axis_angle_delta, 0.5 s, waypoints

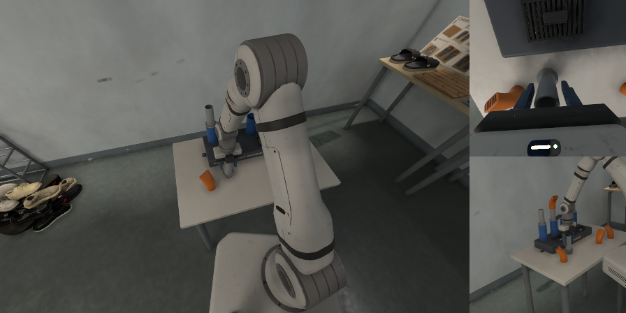R 473 214 76, -1 0 -100, 32 -95 0, 55. Base. Camera -1 155 753, 62 4 -79, 6 -100 0

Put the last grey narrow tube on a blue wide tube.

position: -0.1 0.0 0.0; gripper: 2.7
base: 0.0 0.0 0.0
